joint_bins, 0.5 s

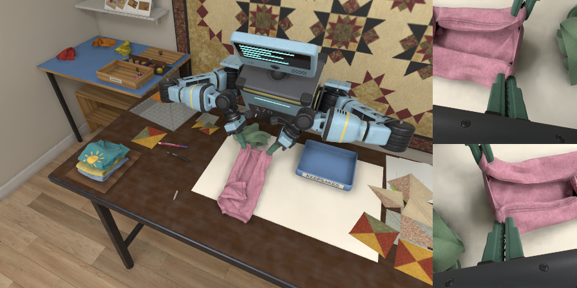R joints 125 39 -79 129 -90 67 -2, 412 -28 79, 17 52 -84, 98 2 21, 4. L joints 139 49 -93 135 -86 60 4, 400 81 79, 22 -48 -85, -98 -13 -18, 3. Torso joints 347. Base. Camera 1247 284 900, -65 -35 -68, -46 89 -1

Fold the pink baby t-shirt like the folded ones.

141 120 140 98 154 142 108 0 140 122 138 98 159 141 103 0 129 128 128 128
